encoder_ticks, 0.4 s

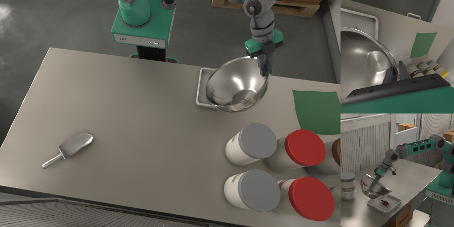R joints -63 13 37 54 6 43 38, 395 601 211, 31 44 -84, -39 87 31, 14. Torso joints 524. Camera 884 292 836, -38 -5 -92, -15 99 1
1330,2198,2471,2659,2113,2542,2482,14,524

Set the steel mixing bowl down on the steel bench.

1376,2239,2422,2678,2230,2765,2234,0,524
